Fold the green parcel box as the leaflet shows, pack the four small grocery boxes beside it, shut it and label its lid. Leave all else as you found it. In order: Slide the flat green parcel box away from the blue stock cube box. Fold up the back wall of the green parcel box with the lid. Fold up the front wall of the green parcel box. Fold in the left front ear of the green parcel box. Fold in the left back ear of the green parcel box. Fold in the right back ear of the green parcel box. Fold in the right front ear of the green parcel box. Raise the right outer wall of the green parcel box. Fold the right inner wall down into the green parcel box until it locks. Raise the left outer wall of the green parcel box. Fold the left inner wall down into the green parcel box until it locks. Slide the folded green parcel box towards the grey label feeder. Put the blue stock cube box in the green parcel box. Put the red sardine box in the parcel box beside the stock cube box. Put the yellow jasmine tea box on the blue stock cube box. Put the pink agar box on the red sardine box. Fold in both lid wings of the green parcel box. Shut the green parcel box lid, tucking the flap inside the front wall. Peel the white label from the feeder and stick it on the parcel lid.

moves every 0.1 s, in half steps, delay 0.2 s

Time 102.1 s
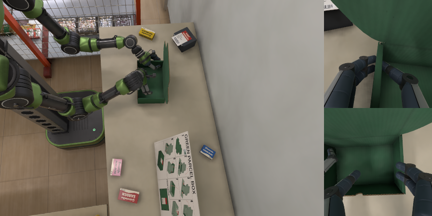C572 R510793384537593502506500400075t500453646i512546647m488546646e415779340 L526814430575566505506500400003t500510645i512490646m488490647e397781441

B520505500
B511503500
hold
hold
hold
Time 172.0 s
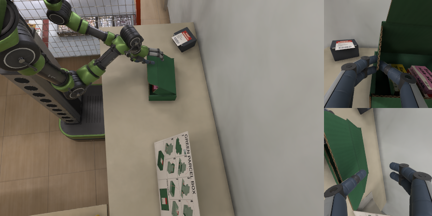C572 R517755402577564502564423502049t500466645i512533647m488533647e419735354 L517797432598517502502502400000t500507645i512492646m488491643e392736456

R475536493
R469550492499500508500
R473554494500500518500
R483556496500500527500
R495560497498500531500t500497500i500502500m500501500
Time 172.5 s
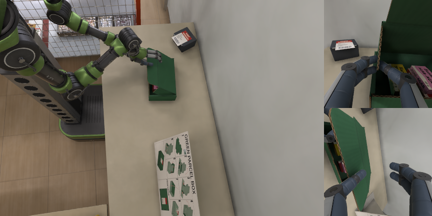C572 R514760401576565502565424502049t500466645i512533647m488533647e416735352 L517797432598517502502502400000t500507645i512492646m488491642e392736456

R504562499500500530500
R510564499498500525500t500493501i500503500m500503500
R521560500500500518500t500491501
R528554499t500490501
R523538499t500489501
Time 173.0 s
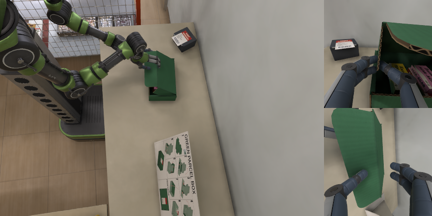C572 R513772401561579502579439502048t500469644i512534646m488534647e421734355 L517797432598518502502502400000t500508645i512493646m488492642e393736456

R511520498500500500500t500497501m500499500 Li500513494
R496498498t500507500i500496500m500496500
R486484499t500514498i500492499m500492499
R480474499500500497500t500519496i500488498m500488498
R480472499500500494500t500500501i500501500m500501500
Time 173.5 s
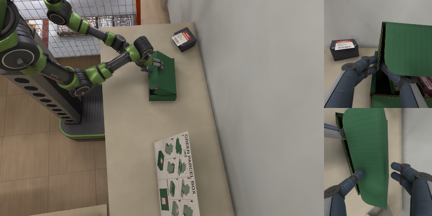C572 R517779401557582502582443502055t500463645i512535646m488535647e425733357 L517797431598517502502502400000t500508645i512493646m488492642e392736456

R486480499t500493502
Rt500488503
R496496498t500491502
Rt500493501
hold
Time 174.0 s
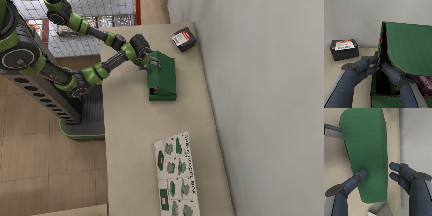C572 R513775401559581502581441502047t500468645i512532646m488532646e422734355 L517797431598517502502502400000t500508645i512493646m488492642e392736456

Lt500492497i500510496m500504498
Rt500498499 Lt500497499i500503499m500501499
Rt500499499 Lt500501500i500499500m500499500
Rt500500499 Lt500502500i500498500m500498500
Rt500501500 Lt500503499i500497499m500497500
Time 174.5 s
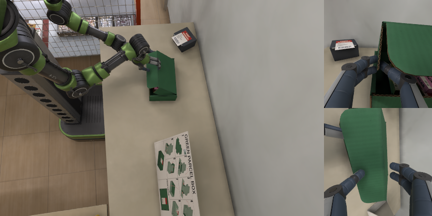C572 R513775401559581502581441502053t500463646i512533646m488533646e422734355 L517797431598517502502502400000t500508645i512493647m488492642e392736456

Lt500504499i500496499m500496500
Rt500502500 Lt500508500i500492500m500492502
Rt500502500 Lm500493503
R500500500 Lm500496503
Rt500502501 Lt500502500m500499502
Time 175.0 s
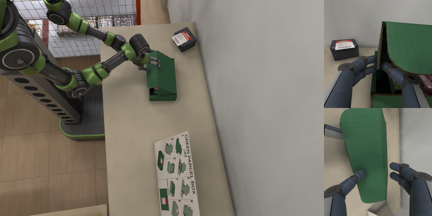C572 R513775401559581502581441503052t500463645i512533646m488533646e422734355 L517797431598518502502502400010t500514645i512487646m488487643e392736456

Rt500503501 L493498501t500504500i500496500m500497501
L457500509m500497501
L421500522499500501500t500504500i500495500m500496501
L411488550498500510500t500504500i500495500m500495501
L432472577496498520500t500504500
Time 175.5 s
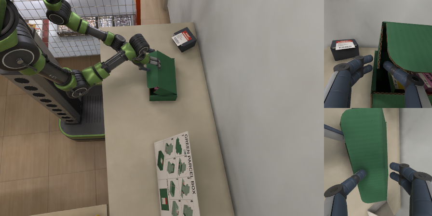C572 R513775401559581502581441503050t500466646i512533646m488533646e422734355 L515797432598517502502502400023t500521645i512481647m488481646e391736456

L469460594495498531500t500505500i500495500m500495500
L503460594495496539500m500496500
Rt500500499 L541466568494496545500t500506500i500495500m500494500
L572474535494496548500t500504500m500496500
L593478508494494548500t500506500i500494500m500494500
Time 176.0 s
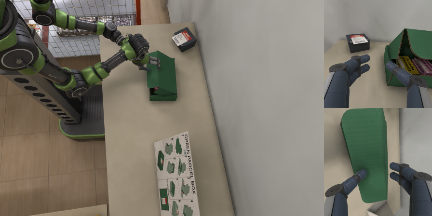C572 R513774401559581502581441503049t500467646i512533646m488533646e422734355 L503792447595532501502499400036t500527645i512474647m488474647e376733451

Rt500499500 L602480492494494548500t500503500i500496500m500496500
L606480484494494548500t500505500i500494500m500494500
L608484474494496548500t500504500
L606494457495496542500
L603508438495496537500
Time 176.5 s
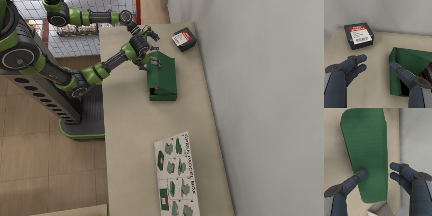C572 R513775401559581502581441503049t500466645i512533646m488533646e422734355 L522788450578563502506496400049t500534645i512467647m488467647e394736454

L597518422497496530500
L593524415497496527500
L590526412497496524500
L590526412497496521500
L590528412497498521500
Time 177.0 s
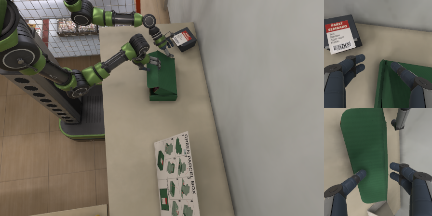C572 R513775401559581502581441503049t500466645i512533646m488533646e422734355 L544790438558581502510495401055t500536645i512465647m488464647e424733455

Rt500499501 L584526417497498521500
L557516441
L526506469499500508500
hold
hold
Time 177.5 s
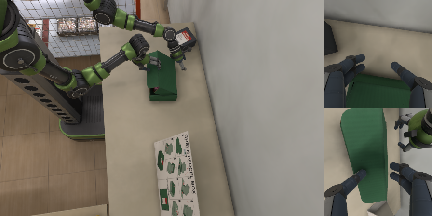C572 R513775401559581502581441502050t500466646i512533646m488533646e422734355 L562796420545589502513495401055t500537645i512465647m488464647e453720448

Rt500499500
hold
hold
L500500500
hold
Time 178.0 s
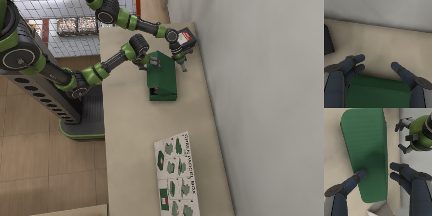C572 R513775401559581502581441502049t500466646i512533646m488533646e422734355 L563797419544590502513496401055t500537645i512465647m488464647e455718447

hold
hold
L489528491
R500502500 L480554480
R504516499499500501500 L473562481
R508532501500498503500 L475544487
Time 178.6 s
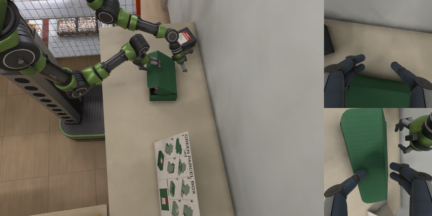C572 R513775401559581502581441502050t500466646i512533646m488533646e422734355 L563798419544590502513496401055t500537645i512465647m488464647e456718447

R508544501 L483522496
R506550500t500500499
R504552499500500494500i500499500m500499500 L494502500
R506552500501500486500t500504500i500497500m500497500
R507546499500500476500
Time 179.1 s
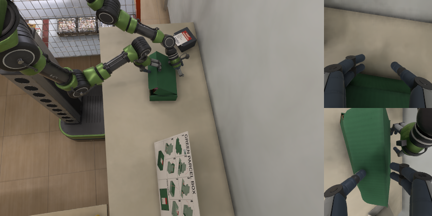C572 R515781401557582502582443503050t500465645i512533646m488533646e423734356 L559807416544590502513496401055t500537645i512465647m488464647e456717446

R507536499502500469500t500509499i500493499m500493499
R506520500502500475500t500515497i500489498m500489498
Rt500514496
R501504501500500494500t500509498
R500502500t500501501i500497500m500496500 L497498500
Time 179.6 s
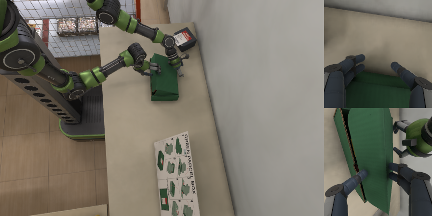C572 R516790401569572503572431503040t500471645i512528646m488528646e418735353 L559807416544590502513496401055t500537645i512465647m488464647e457717446

Rt500500501i500498500m500498500
Rm500498500
R500502500t500501500i500499500m500499500 Lm500500499
R499516499
R496530496t500499500i500501500m500501500
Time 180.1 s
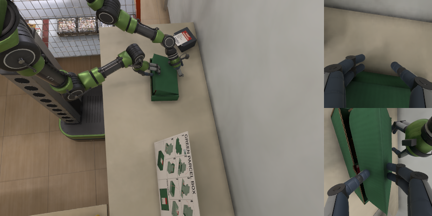C572 R516790401571571503571429503034t500474644i512526646m488526646e417735353 L559807416544590502512496401055t500537645i512465647m488464647e457717446

R490536495500500506500 L497498500500498500500
R485530495499500511500
R482524497499500520500t500499500i500501500m500501500
R479520497500500524500t500497500i500504500m500504500 L497492500m500499501
R476526497498500528500t500494500i500506500m500506500 L503456500
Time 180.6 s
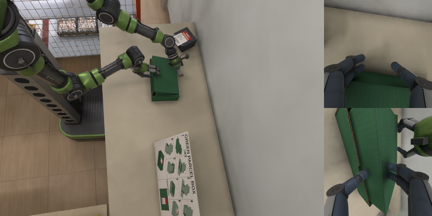C572 R515795400569573503573431503038t500472644i512527646m488528646e417735352 L559807416544590502513496401055t500537645i512465647m488465646e457717446

R476534497498500528500i500505500m500505500 L505416506501502499500t500497500i500503500m500503501
R480542499498500525500t500494501i500506500m500505500 L495396528510508496500t500496500m500504500
R483544499500500518500i500504501m500503500 L480406555523514496500t500491499i500507499m500507499
R489532499501500513500i500503501 L466436579533520495500t500499500i500501500m500501500
R493512498 L458458591539522495500t500495499i500504499m500505499
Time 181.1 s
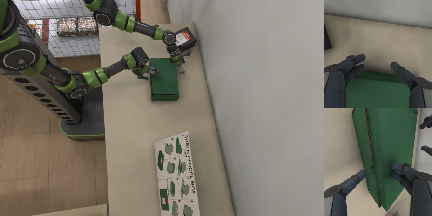C572 R511802400555584502584445503053t500466645i512537646m488537646e422734355 L560796417544590502511497401051t500534645i512466647m488466647e451721447

R493478498501502504500i500499500 L453474595539524495500t500499500i500503500m500503500
R489450496504506502500i500501500m500501500 L453480598540526494500t500496500
R493436495510514505500t500505499i500497499m500497500 L458482591540526494500t500490498i500507499m500507499
R498440491518524508500t500508499i500494499m500495500 L462486584541526495500t500498500i500501500m500502500
R505452488523532511500t500505500i500495500 L472490571540526497500t500503501m500499501
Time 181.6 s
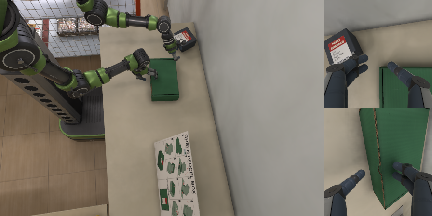C572 R509803400550587502587450502058t500464645i512540647m488539646e422734355 L551786436549585517495522403040t500529645i512471646m488471646e438728452

R511462485525536513500t500504500i500492500m500492500 L481496560541526498500i500498501
R511470485525536513500t500502501i500496501m500495501 L487500549540526500500
R514472485525536513500t500504500i500492500m500492500 L493502541540526500500
R514474485525536513500t500504500i500495500m500495500 L495504537540524500500
R515476484523536514500t500505500i500495500m500495500 L495504534541524498500
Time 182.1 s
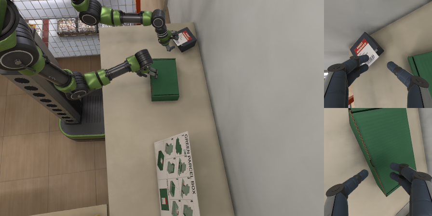C572 R509792398543590505588459476043t500471645i512532646m488531647e423734353 L546785452557576531478550416039t500528645i512472647m488472647e432731454

R517478483525536516500t500504500i500495500m500495500 L495506531541526498500
R519482483525536516500t500504500i500495500m500495500 L497508527540526500500
R521484481526534517500t500504500i500495500m500495500 L497510524541526501500
R522486483524534518500t500504500i500495500m500495500 L497510521541524501500
R524486482524534518500t500504500i500495500m500495500 L496510522541524501500
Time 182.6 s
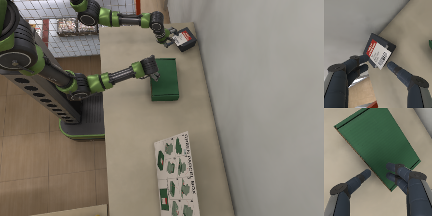C572 R513788394535593511581476447029t500477645i512524647m488523647e425734351 L546786460564565540464572440039t500529645i512472647m488472647e430732453

R524486482524534518500t500504500i500495500m500495500 L496508520538522501500
R524488479524534518500t500503500i500495500m500495500 L496506514527516500500
R525490480523534520500t500503499i500497499m500497499
R525490480523532520500t500501500i500498500m500498500
R527490482523532520500t500505499i500496499m500496499
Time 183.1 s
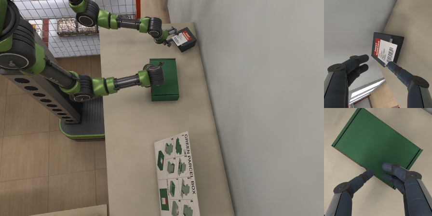C572 R518785391526594521567498425016t500483645i512517647m488516647e430733350 L546788464571554546456584469039t500529645i512472647m488472647e428732452

R527490482526532520500t500499500i500501500m500501500 L497498500
R525490483526532520500t500505499i500496499m500496499
R524492484526532520500t500498501i500501501m500501501
R525490486526532520500
R523490487526532520500
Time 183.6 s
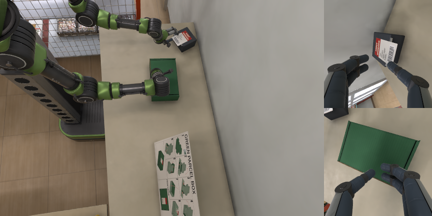C572 R524783387518593532545521413011t500486644i512514646m488514646e436731347 L545788465571553546456585471039t500529645i512472647m488472647e428732452

R523492490526530520500m500501500
R522492491527530521500
R523492493527530521500
R523492493527530521500
R522492494527530521500
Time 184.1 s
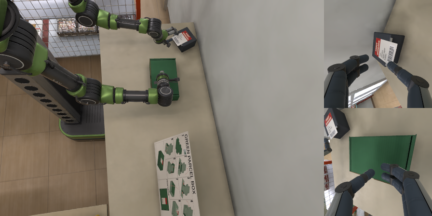C572 R529782385513588546520543412013t500484645i512514647m488514647e440729344 L545788465571553546456585471039t500529645i512472647m488472647e428732452

R522492494527528521500
R522492494526528520500
R514494495518520514500
hold
hold
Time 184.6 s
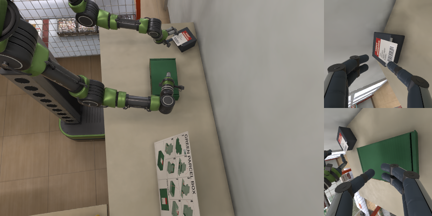C572 R535780384511579561493561421013t500484645i512515647m488514647e443728342 L545788465571553546456585471039t500529645i512472647m488472647e428732452

hold
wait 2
R497498503
R496498504
hold
hold
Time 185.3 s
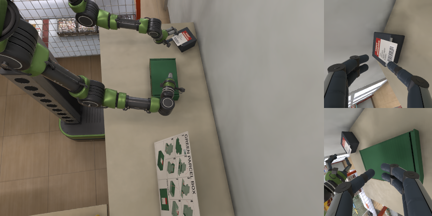C572 R536780384511577563487564424013t500484645i512515647m488514647e443728342 L545788465571553546456585471039t500529645i512472647m488472647e428732452

hold
L492534497501502499500t500499500m500502500
L488564492502504496500t500496500i500504500m500504500
L490580495503506495500t500496499i500503499m500504499
L503566500t500497500i500503500m500504500
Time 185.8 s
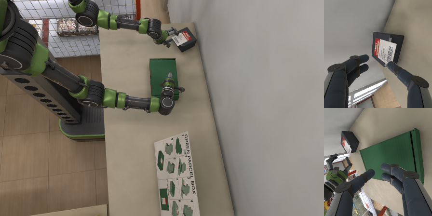C572 R535780384511577563487564424013t500484645i512515647m488514647e443728342 L545791464572552546456585472038t500528645i512472647m488473647e428732452

L516546509t500498500i500502500m500503500
L526530517t500493498i500506499m500506498
L531520520t500499500i500501500m500502500
L531516520500500500500t500494499i500505499m500506499
L523510514t500501501i500500501m500499501
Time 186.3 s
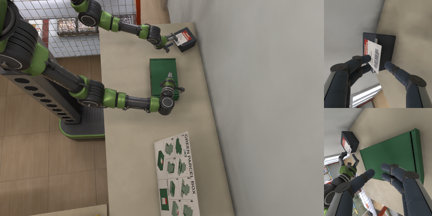C572 R535780384511577563487564424013t500484645i512515647m488514647e443728342 L548803465574550545457586474025t500521644i512478646m488480646e431731452

Lt500496499i500504499m500503499
Lt500503501i500499501m500497501
Lt500498501i500503501m500503501
Lt500498501i500503501m500504501
Lt500496500i500505500m500505500
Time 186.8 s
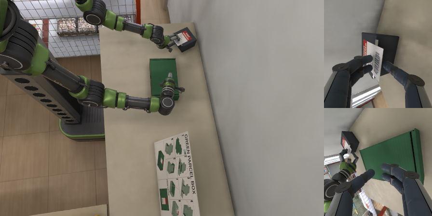C572 R535780384511577563487564424013t500484645i512515647m488514647e443728342 L551805468574550545457587474023t500520645i512480646m488481646e437729453

Lt500495500i500506500m500506500
Lt500495500i500506500m500506500
Lt500496500i500506500m500506500
Lt500495500i500506499m500506499
Lt500495500i500506499m500506499
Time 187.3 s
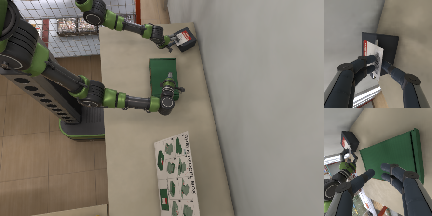C572 R535780384511577563487564424013t500484645i512515647m488514647e443728342 L551805468574550545457586474009t500514645i512487647m488488647e438729453

Lt500495500i500505500m500503500
Lt500495500i500500501m500500499
Lt500498499i500501499m500502499
Lt500493497i500506497m500507497
Lt500488494i500512495m500512496
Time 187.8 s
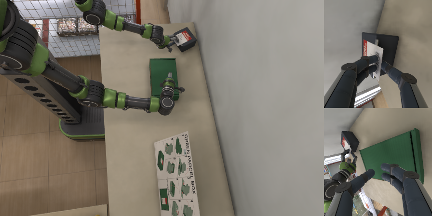C572 R535780384511577563487564424013t500484645i512515647m488514647e443728342 L551805468574550545457587474001t500510646i512491648m488491647e437729452

Lt500485492i500514494m500514494
L497496500
L490484495
L484466491
L478446487t500488494
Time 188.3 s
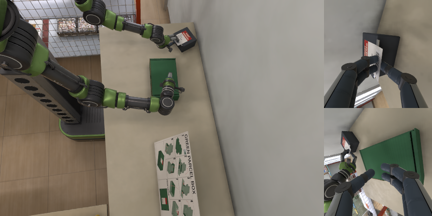C572 R535780384511577563487564424013t500484645i512515647m488514647e443728342 L552804468574550545458587474000t500508644i512493646m488493646e437729453

L475428484
L476414476502504496500
L474416462503508495500
L466436434506514489500
L460458407508520485500
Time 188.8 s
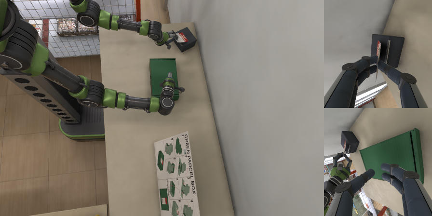C572 R535779384511577563487564424013t500484645i512515647m488514647e443728342 L547791464575549544458587475000t500506644i512494646m488494646e430732452

L451478388509524484500
L449488379507526483500
L448494378505526485500
L449496379504526486500
L449498379504528486500
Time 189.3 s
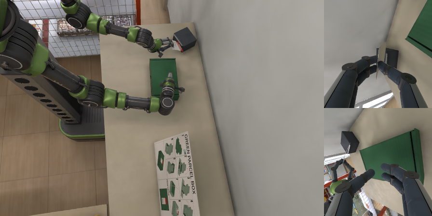C572 R535780384511577563487564424013t500484645i512515647m488514647e443728342 L539783443585539534463592486000t500506644i512494646m488494646e416735451

L452500380502528485500
L456500378503530482500
L458502377501532480500
L461502377503532479500t500490495i500512493m500512494
L463502383503532479500
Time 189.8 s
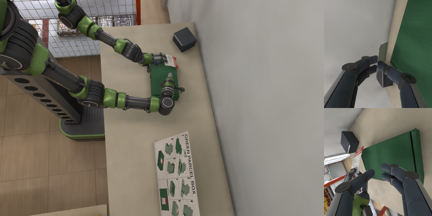C572 R535780384511577563487564424013t500484645i512515647m488514647e443728342 L529783416594528517472596495000t500506644i512494646m488494646e408736451

L474500416502522485500
hold
hold
hold
L499498501500502500500
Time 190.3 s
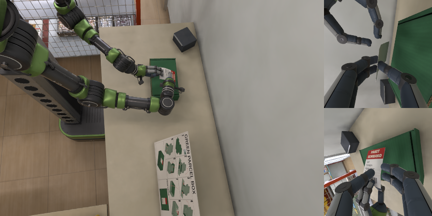C572 R535780384511577563487564424013t500484645i512515647m488514647e443728342 L524783397598517501483599500000t500506644i512494645m488494646e407736450

hold
hold
L499516501500496500500
L499532499499492501500
L497542497500490506500
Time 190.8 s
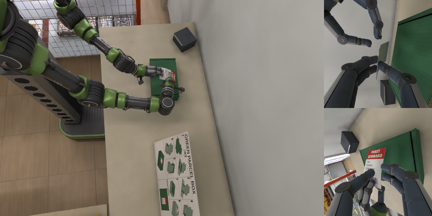C572 R535780384511577563487564424013t500484645i512515647m488514647e443728342 L524783397599517501483599500000t500506644i512494645m488494646e407736450

L495540497499492511500
L492534499499494523500t500491496i500512494m500513494
R498502504 L490528501497498532500
R505522527489494502500 L490522501498498540500
R512546553476486503500 L490522501497500542500
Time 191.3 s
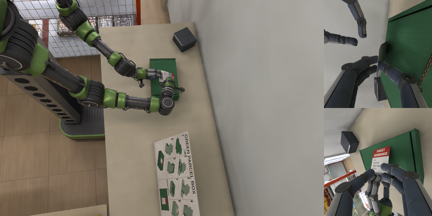C572 R535780384511577563487564424013t500484645i512515647m488514647e443728342 L523792397597525506475597498000t500506644i512494645m488494646e410735447

R517562570469482504500 L492520499497500542500
R516566572469484504500 L493518501498500540500
R508562563477490501500 L494512502498500528500
R497556551
R492546534
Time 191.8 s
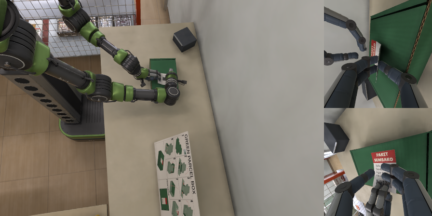C572 R538791395504587550493550414013t500484645i512515647m488514647e452724346 L522797397585553506447585497000t500507644i512494645m488495646e415734445

R493536519 L494498500
R495530510
R497528503
R496524501
Rm500506502 Lt500492497i500509496m500509496
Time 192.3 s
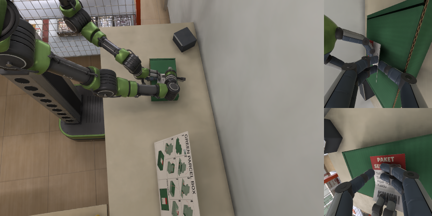C572 R538799401503588547495547412010t500484645i512512646m488511645e458720350 L521798397583556505444583496000t500507644i512494645m488495646e416734444

R494514502i500507503m500509504 Lt500497499i500503499m500503499
Ri500509504m500512505 Lt500501500i500499500m500499500
Ri500511504m500513505 Lt500502500i500498500m500498500
Ri500512505m500515506 Lt500503499i500496500m500496500
Ri500514505m500516506 Lt500503499i500495500m500495500
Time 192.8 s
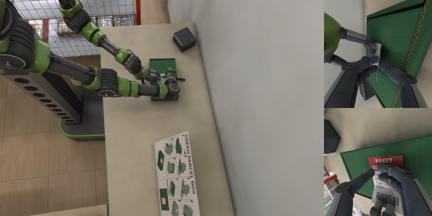C572 R538801400504588547494547412006t500484645i512508644m488507643e460718351 L521798397583556506444583497000t500509645i512494646m488494646e416734444

Ri500515506m500517506 Lt500504499i500494500m500493500
Ri500516506m500518506 Lt500504500i500495501
Ri500517506m500519506 Lt500506500i500494501m500494500
Ri500517506m500520506 L493496501t500505501
Ri500518506m500521506 L486494499t500506500i500496500m500496500
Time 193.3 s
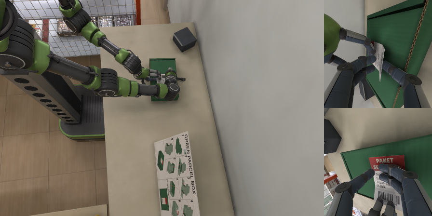C572 R538800401504588547495547412008t500484645i512510645m488509644e460718351 L521797397583556505444583496012t500516645i512487646m488487646e416734444

Ri500519506m500522506 L477494499t500504500
R494516500500498500500m500523506 L472494498
Ri500520506 L466494498t500499499
Ri500521506m500524506 L462494496
Ri500522506m500525506 L459494496t500497498
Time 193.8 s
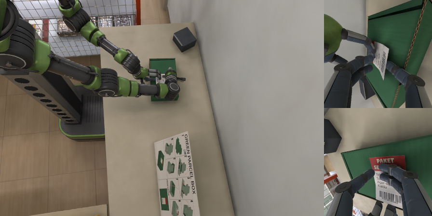C572 R538800401503588547495547412009t500484645i512510645m488510645e460718351 L520797397583555505445583496024t500524647i512483646m488482646e415734444

Ri500523506m500525506 L462494496t500497498
Ri500523506 L462496496t500496498
Ri500523506m500525506 L466496495t500496498
Ri500524506 L473496497t500496498
Lt500498500
